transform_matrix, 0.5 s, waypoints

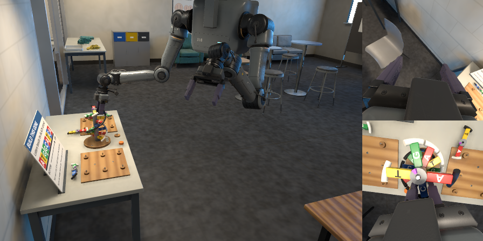R 436 -564 202, 21 -5 -98, -21 -98 0, 27. L 573 314 548, 73 18 -65, 24 -97 0, 94. Base. Camera 1301 844 854, -70 -59 -40, -66 75 4
right matrix: 0.955 -0.211 0.208 0.436 -0.206 -0.977 -0.047 -0.564 0.213 0.002 -0.977 0.202; gripper: 0.027
left matrix: 0.635 0.242 0.734 0.573 0.157 -0.970 0.183 0.314 0.757 -0.001 -0.654 0.548; gripper: 0.094
base: 0.000 0.000 0.000

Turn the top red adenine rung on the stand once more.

right matrix: 0.980 0.072 0.183 0.430 0.072 -0.997 0.003 -0.573 0.183 0.010 -0.983 0.261; gripper: 0.030
